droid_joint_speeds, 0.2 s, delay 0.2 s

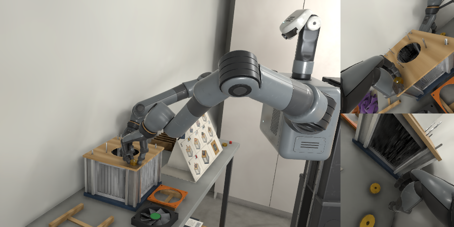R joints 65 56 -82 62 123 -43 -67, 671 -308 47, 8 -11 -99, 42 90 -7, 43, tips 17 17 124, 26 77 125, 6 77 124, -13 40 67. L joints 110 51 -124 110 54 -26 80, 603 27 194, 0 0 -100, -88 48 0, 19, tips 18 -29 123, 25 -63 124, 6 -65 125, -14 -43 57. Torso joints 746. Base. Camera 502 1084 697, -1 -96 -29, -100 0 6

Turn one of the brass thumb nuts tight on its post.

[0.00, 0.00, 0.00, 0.00, 0.00, 0.00, 0.00, 0.54, 0.000, 0.000, 0.000, 0.000, 0.000, 0.000, 0.000, 0.000, 0.000, 0.000, 0.000, 0.000, 0.01, 0.01, -0.02, -0.01, 0.05, 0.06, -0.07, 0.96, 0.000, 0.000, 0.000, 0.000, 0.000, 0.000, 0.000, 0.000, 0.000, 0.000, 0.000, 0.000, 0.000, 0.000, 0.000, 0.00]
